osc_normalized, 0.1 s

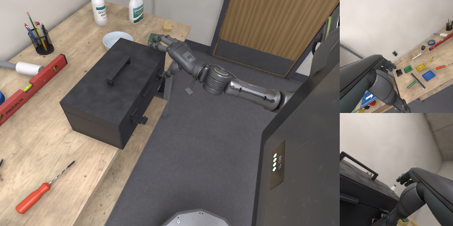R 488 -494 1077, 72 -28 -63, 59 -23 78, 114, tips 17 -14 146, 25 124 148, 5 125 149, -15 125 145, -33 123 122. L 442 406 1530, 0 0 -100, -100 0 0, 114, tips 18 13 147, 25 -124 148, 5 -124 149, -15 -125 145, -33 -123 122. Camera 269 130 1610, 14 -59 -79, -93 -35 10

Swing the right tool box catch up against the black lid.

[0.012, -0.004, 0.015, 0.000, 0.000, 0.000, -1.00, 0.000, 0.000, 0.000, 0.000, 0.000, 0.000, 0.000, 0.000, 0.000, 0.000, 0.000, 0.000, 0.000, 0.000, 0.000, 0.001, -0.002, 0.001, 0.000, 0.000, 0.000, -1.00, 0.000, 0.000, 0.000, 0.000, 0.000, 0.000, 0.000, 0.000, 0.000, 0.000, 0.000, 0.000, 0.000, 0.000, 0.000]
